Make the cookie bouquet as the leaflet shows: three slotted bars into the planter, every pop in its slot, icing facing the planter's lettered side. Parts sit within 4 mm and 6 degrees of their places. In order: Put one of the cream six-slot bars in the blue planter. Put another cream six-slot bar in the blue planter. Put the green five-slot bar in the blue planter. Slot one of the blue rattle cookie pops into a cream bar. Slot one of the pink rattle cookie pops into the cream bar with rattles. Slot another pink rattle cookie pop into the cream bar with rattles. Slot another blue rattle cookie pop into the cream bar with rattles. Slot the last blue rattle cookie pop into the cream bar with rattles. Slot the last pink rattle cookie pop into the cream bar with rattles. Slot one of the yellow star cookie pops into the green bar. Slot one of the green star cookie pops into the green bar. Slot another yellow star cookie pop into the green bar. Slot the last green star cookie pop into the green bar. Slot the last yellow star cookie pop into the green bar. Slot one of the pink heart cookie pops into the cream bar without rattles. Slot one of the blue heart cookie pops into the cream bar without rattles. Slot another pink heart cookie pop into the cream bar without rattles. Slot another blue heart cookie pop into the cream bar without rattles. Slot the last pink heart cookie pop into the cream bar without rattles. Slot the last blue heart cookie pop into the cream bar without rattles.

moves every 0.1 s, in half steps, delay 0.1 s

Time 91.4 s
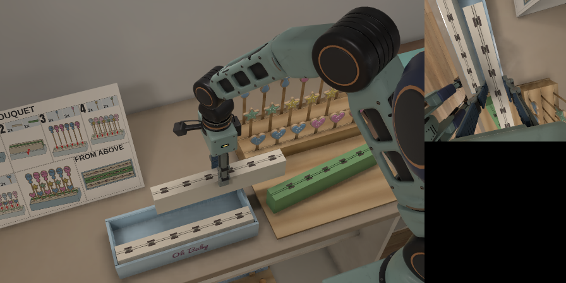C550 R493734422501600501468500595039e545607378

R404498447498500501500
R408502448
R430512462
R458524477
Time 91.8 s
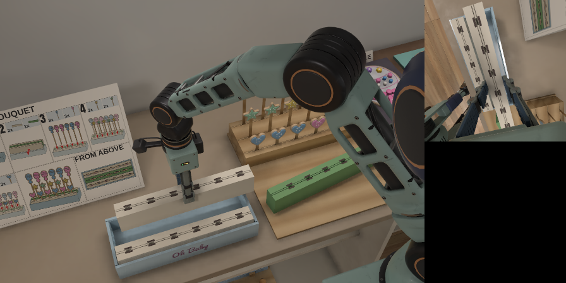C550 R473735410501600500468500595039e535612374

R482522491
R496514498
R500506500
hold
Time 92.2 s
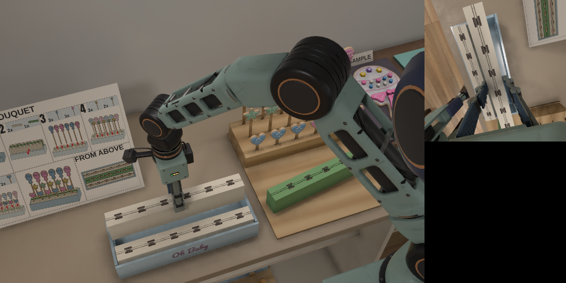C550 R469739408500600500468500595039e531616374

hold
hold
R501506507
R499514514500502500500e488514502
R497526518
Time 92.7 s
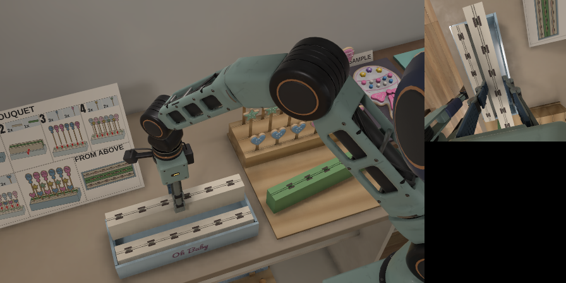C550 R469741409500600500468500595039e530617375

R494536518
R496540517
R496538514
R496532508
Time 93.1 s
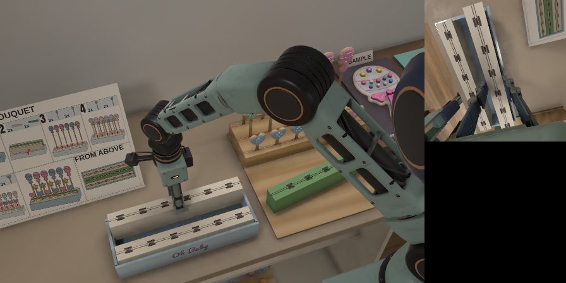C550 R468749413501600500469501595039e527623377

R500524503
R500514500
R501506502
hold
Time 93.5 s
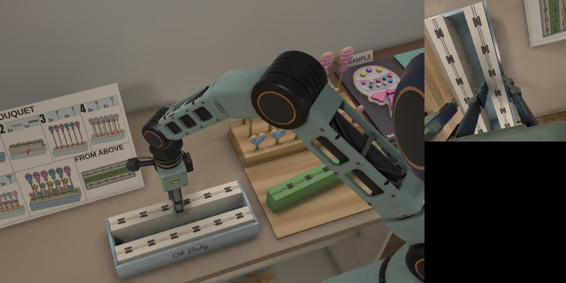C550 R468754414500600500469500595039e525626379

hold
R500502500500500500510
R500502500500500500506
hold
hold
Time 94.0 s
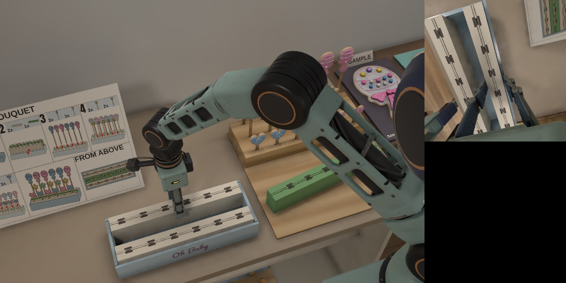C550 R468754414500600500469500595048e524627379

hold
hold
R503482500
R510464502
R533454509
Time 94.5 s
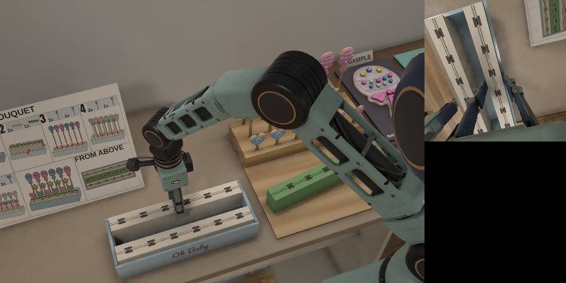C550 R468753414500600500469500595045e525626379

R557454515500498500503
R579472520500496500500
R596490525500494500500
R601498525499494498500
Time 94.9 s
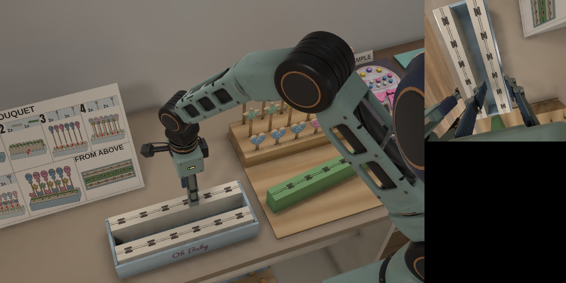C550 R479744417500600501467499595048e534616379

R600498527499496498500
R600500527499496498500
R598500525500496497500
R598498525500496497500
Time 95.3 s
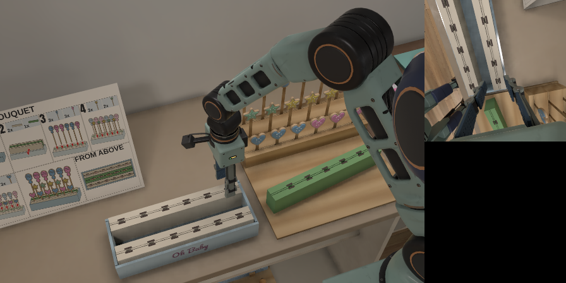C550 R502744423499600500464500593048e546609382

R600498524500494500503e546480509
R600500527500494500500
R600500527
R598500525499496498500
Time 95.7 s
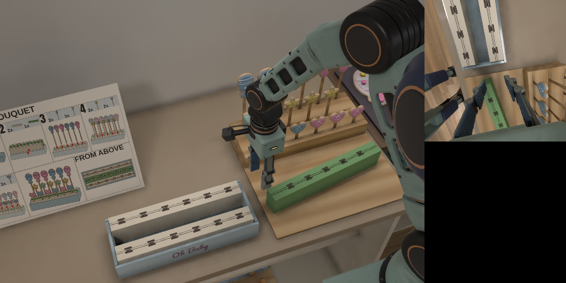C550 R521744428499600500460499592051e557605385

R598498525
R600498527502496499500
R598500525500496497500
R596498525499494498503
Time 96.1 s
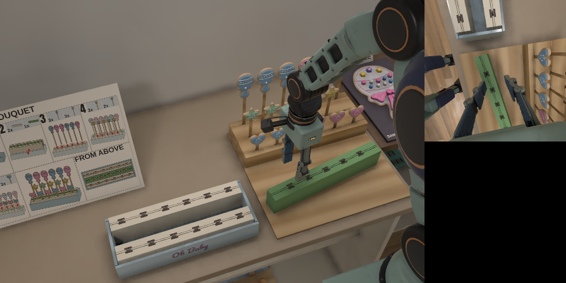C550 R546743435499600501457499591051e569603387

R587502524
R565514516500498500500
R539526509
R514524504
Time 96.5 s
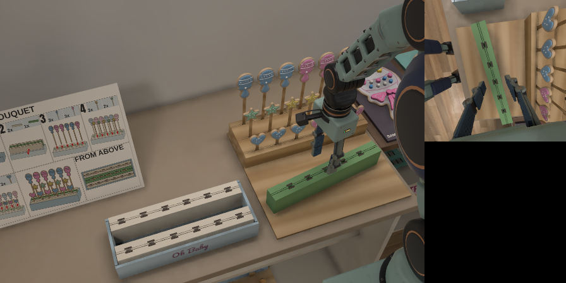C550 R564745440499600500455500589054e579603391

R504516502
R500508500
hold
R500502500
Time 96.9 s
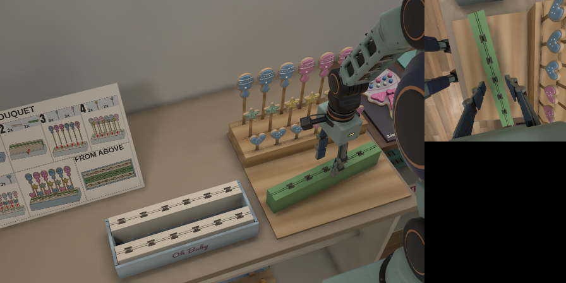C550 R566749441499600500455500589054e579605394

hold
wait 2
R499508498
R497516500500498500497
R499520498
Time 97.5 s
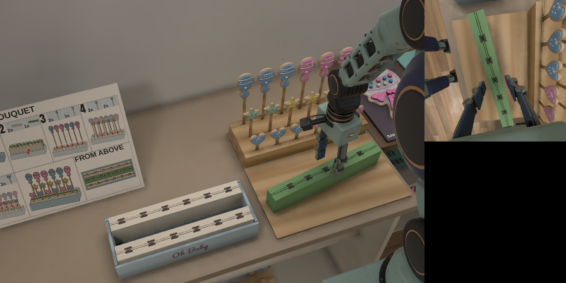C550 R566749441500600500455500589054e579605394

R500520500500500500476
R500514500
hold
hold
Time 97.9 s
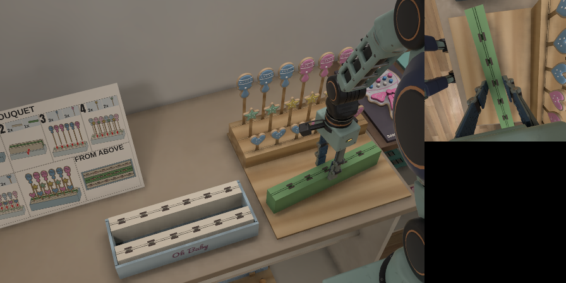C550 R566753441500600500454500589040e578608397

R500492500
R500482500
R500466500
R500452500e499474464
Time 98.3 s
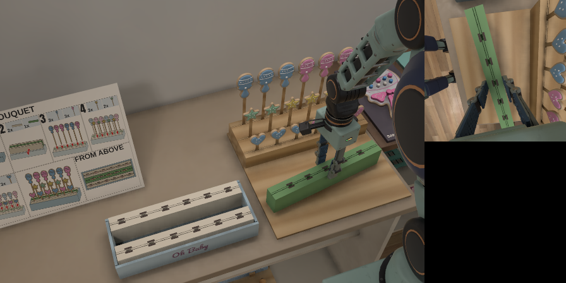C550 R566752441500600500454500589039e578607396

R496430498
R485418494
R456426484502502499500
R426446473500504500500
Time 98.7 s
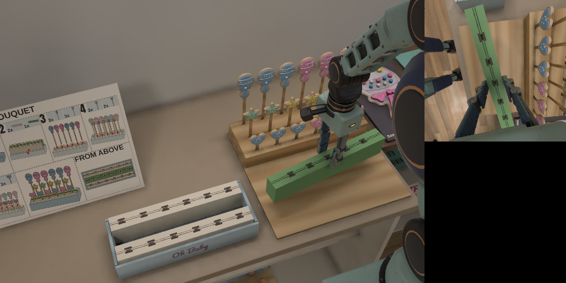C550 R565740440499600500454500589039e579600386

R405472464500504500500
R400492463500504500500
R397498463498504501500
R393498461498504501500
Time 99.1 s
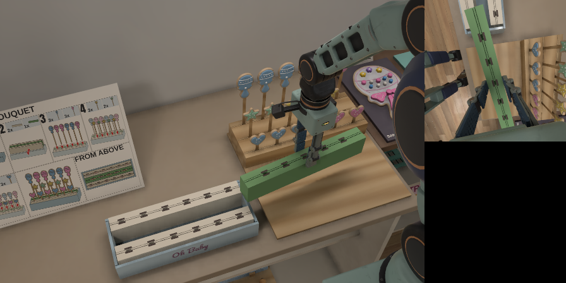C550 R546730433500600501457499590039e573597378

R397498460500504500500
R394500460501504502500
R394500460500504503500
R396498461500504503500
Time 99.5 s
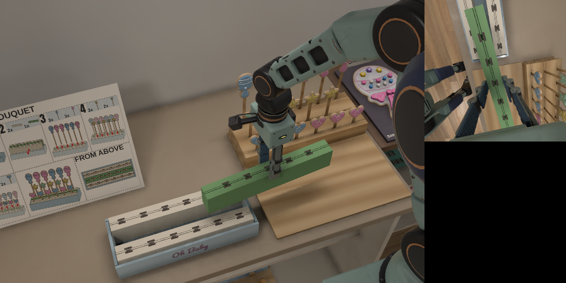C550 R522731424501600501461500592039e563598376

R396498461500504503500
R393498461500504503500
R394498460500504500500
R394498460501504502500e442526486
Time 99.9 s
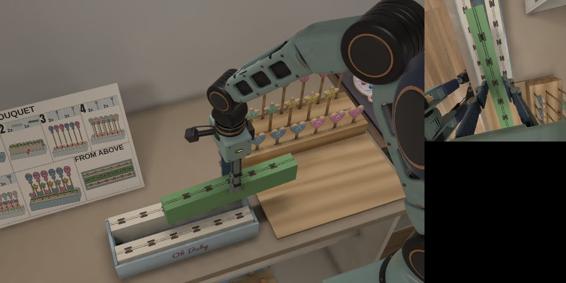C550 R502730416500600500464500593039e552602375

R394498460500504503500
R403502464500504503500
R430514475501504502500
R456524484
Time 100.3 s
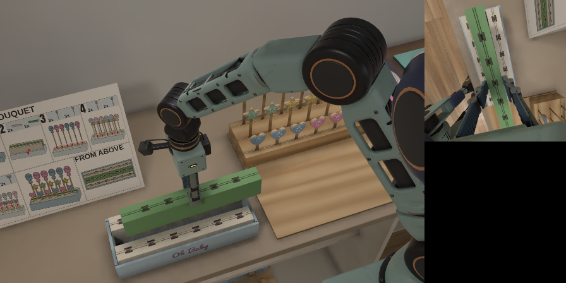C550 R477731406501600500467500594039e539609373

R482522494
R496514498
R503506500
R503502500
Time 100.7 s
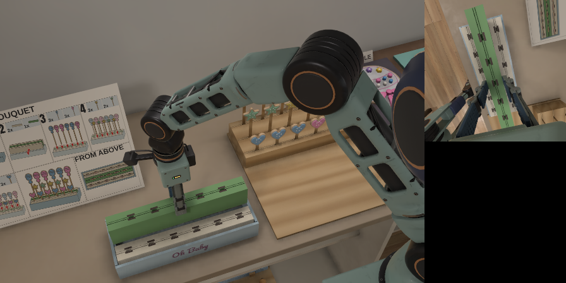C550 R471736404500600501468499595039e534613373

hold
R500498500
hold
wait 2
R502502499
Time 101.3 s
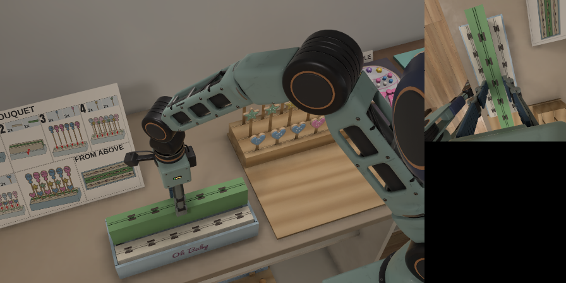C550 R471736404500600501468499595039e534613373

R503504500
R503506500
R501508502
R500510500
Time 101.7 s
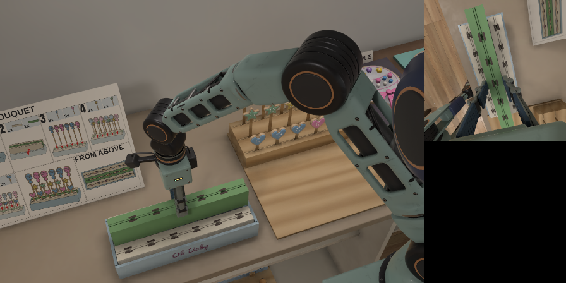C550 R471737404500600500468500595039e534613374

R500508500
R500508500
R500508500
R500510500
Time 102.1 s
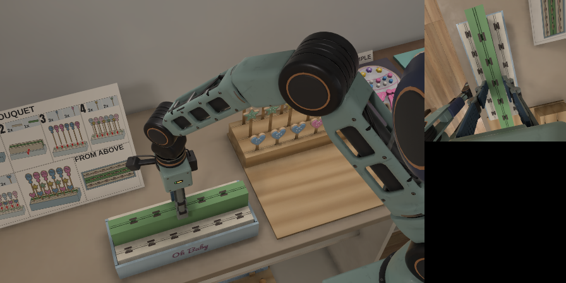C550 R471740404500600501468499595039e533614374

R500510500
R500508500
R500508500
R500508500
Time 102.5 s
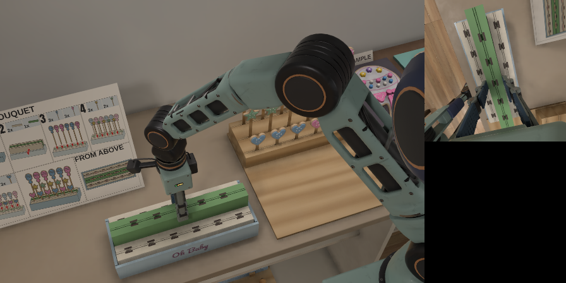C550 R471742404500600501468500595039e532615375

R500508500
R502508499
R502508499
R500510500
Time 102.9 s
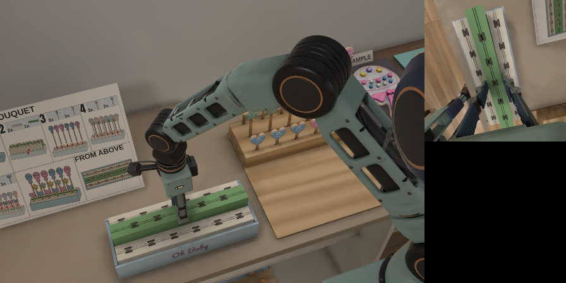C550 R471745404500600501468499595039e531616375

R500510500
R500508500
R500508500
R500508500
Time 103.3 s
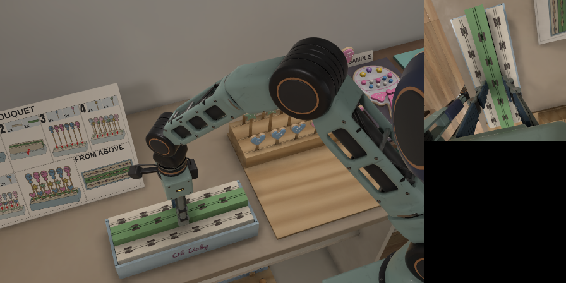C550 R471747404500600501468499595039e530618376

R500508500
R502508499
R502508499
R500510500
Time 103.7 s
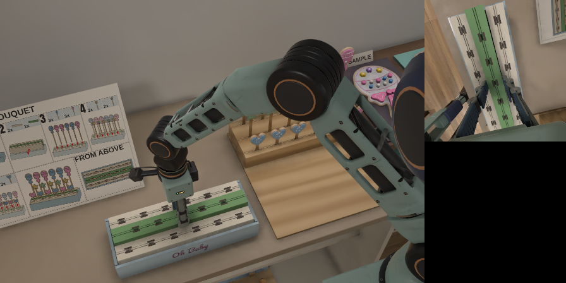C550 R471749404500600501468499595039e530619376

R500508500
R500504500
hold
hold
R500502500500502500510
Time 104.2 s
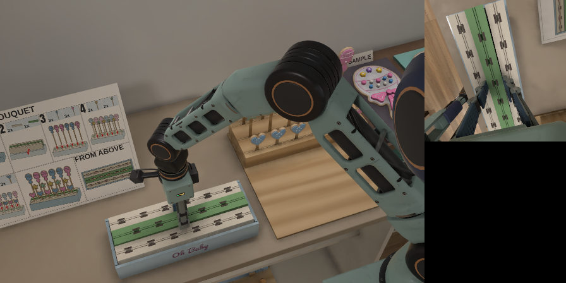C550 R471751404500600500468500595039e529620377

R500502500500502500506
R500502500500500500500
hold
hold
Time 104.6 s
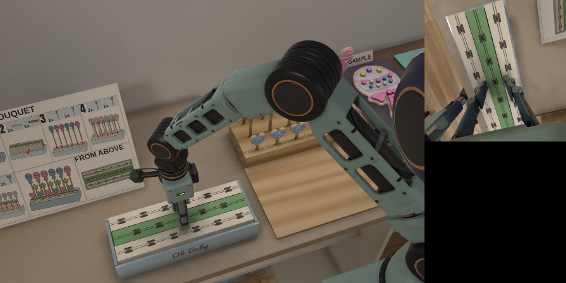C550 R471751404500600500469500595045e529620377

hold
R500496500
R500492500
R500484500
R500476500
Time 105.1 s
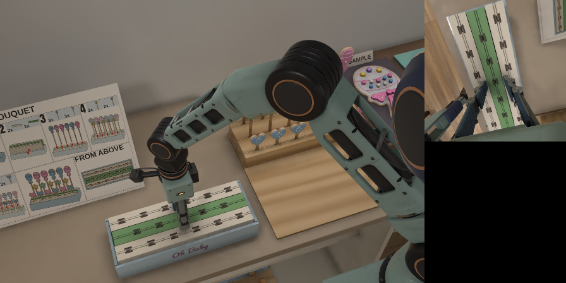C550 R471750404500600500468500595045e529620377

R501458504
R505442509
R513428525
R524422545
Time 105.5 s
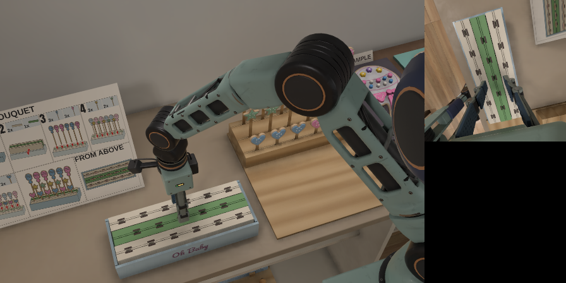C550 R472741405500600500468500595045e533615375

R532428564
R538440575
R541448578
R541448578
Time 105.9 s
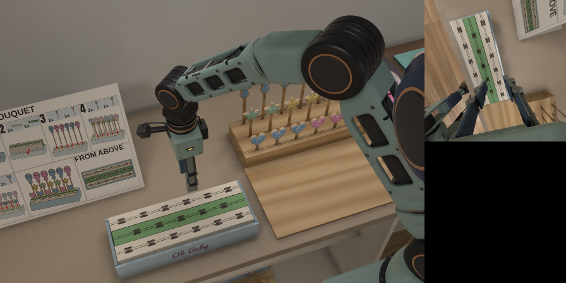C550 R478726418499600500468500595045e542609378

R542448579
R540448581
R539450579e515500519
R541450578e512504518
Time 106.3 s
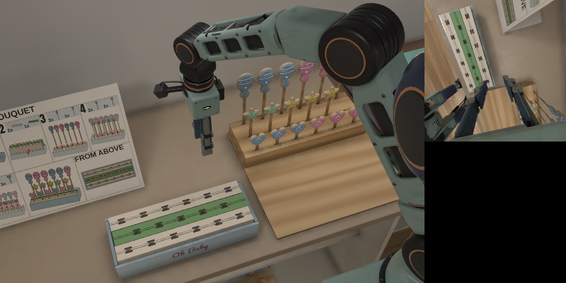C550 R487714435499600500468500595045e549608383

R541450578
R542452579502502499496
R544458585
R544468588500500500489
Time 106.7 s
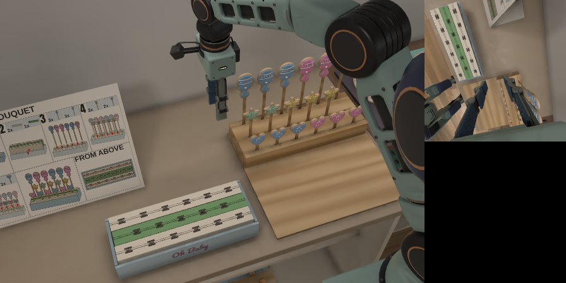C550 R496703453499600500469500595045e552610388

R545482590
R545494590502500499488
R546504587
R543512584502500499493
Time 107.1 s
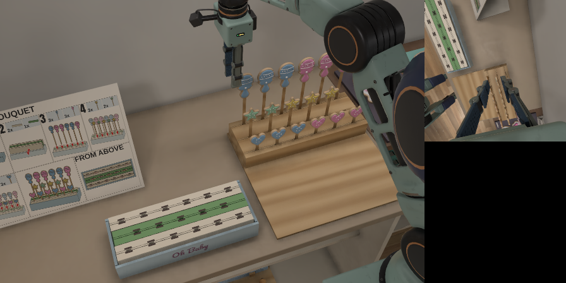C550 R506698472500600500468500595029e554618399

R532524564
R519532539
R507526515
R503516503
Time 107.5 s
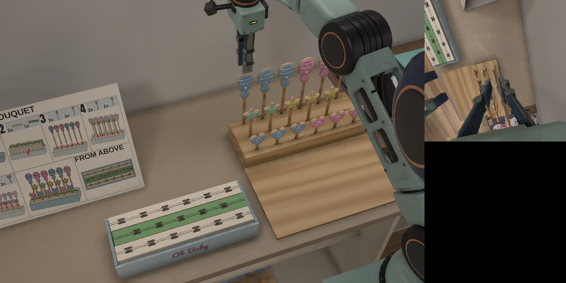C550 R513702486500600500468500595022e555629408

R500508500
hold
R497502500
hold
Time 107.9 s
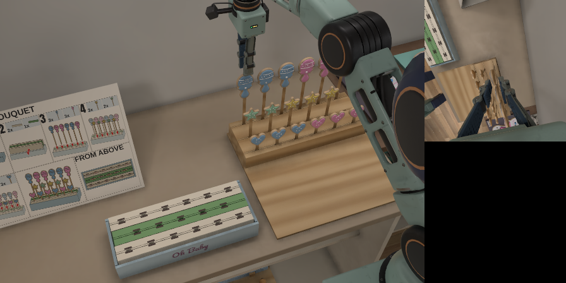C550 R514705487500600500468500595022e555629409

R500500500
hold
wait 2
R498516494
R497532490500500500495
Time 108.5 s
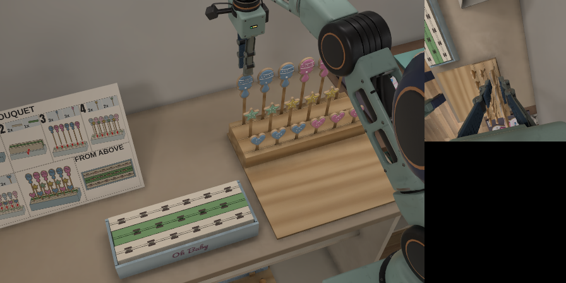C550 R514705487500600501468499595022e555629409

R498544491
R500548497500500500492
R500538500
R500520500
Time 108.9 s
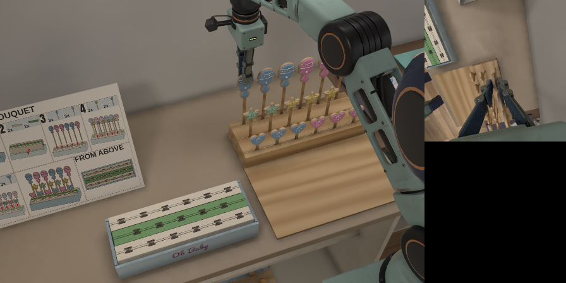C550 R513712485500600501468499595015e554629408

R499508498
R500502500
hold
R500500500500500500494
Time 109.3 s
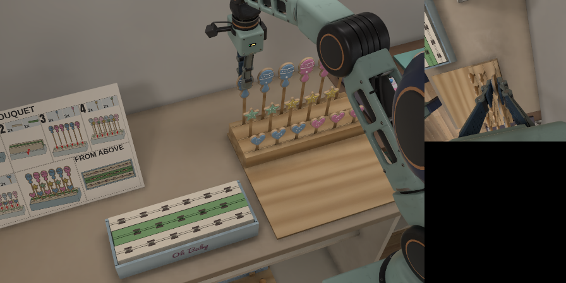C550 R513717485500600501468499595013e554629409

hold
R500502500
hold
hold
R500502500500500500497
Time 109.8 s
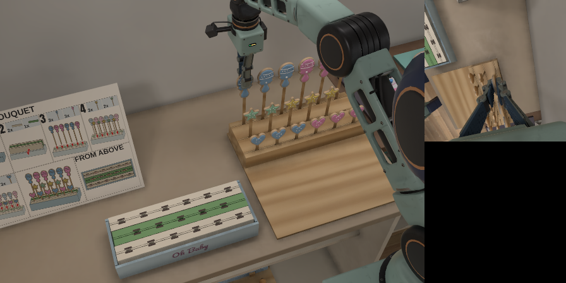C550 R513717485500600501468499595008e554629409

hold
hold
R500486500
R500468500
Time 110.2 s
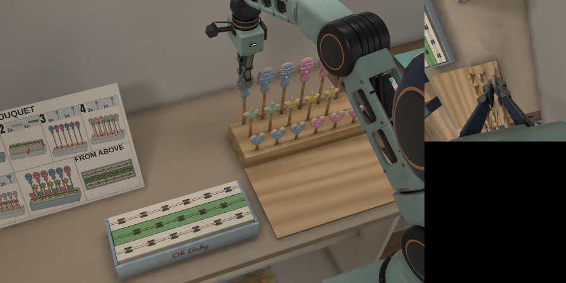C550 R513717485500600501468499595007e554629409

R500444500
R499430498
R488424489
R473432473
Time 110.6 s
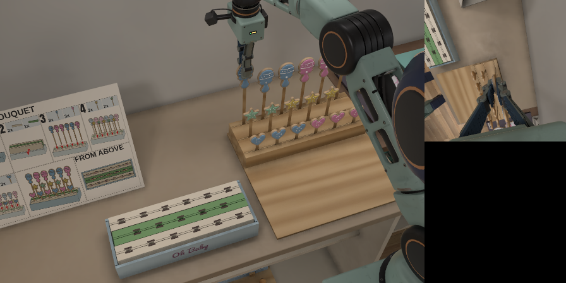C550 R513706485500600501468499595007e555627407

R449452451
R433476431
R425490424
R424496423
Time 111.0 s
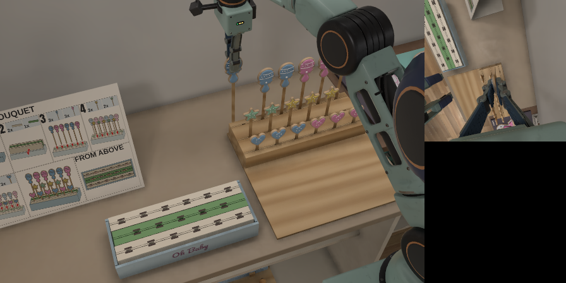C550 R503695475500600501468499595007e552621401

R426500423
R426500423
R426498423498500501500
R425500422
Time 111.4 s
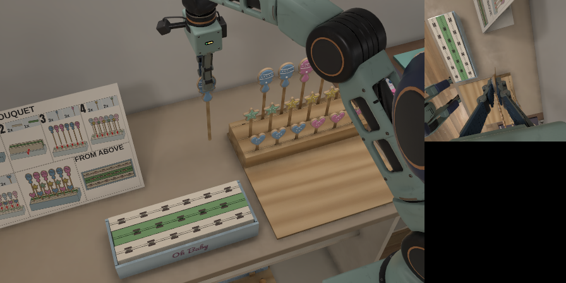C550 R487695458500600501468499595007e546617392

R425500422
R425500422
R425500422
R425500424
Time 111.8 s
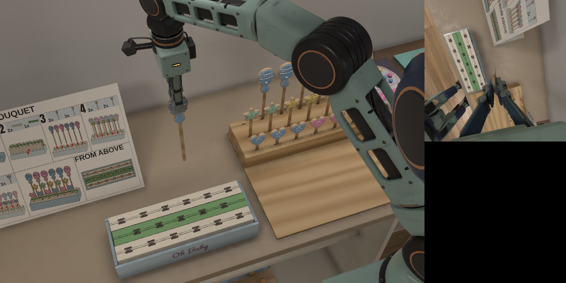C550 R471694440500600500468500595007e539617385

R426500426
R424500423
R425502422
R425500422
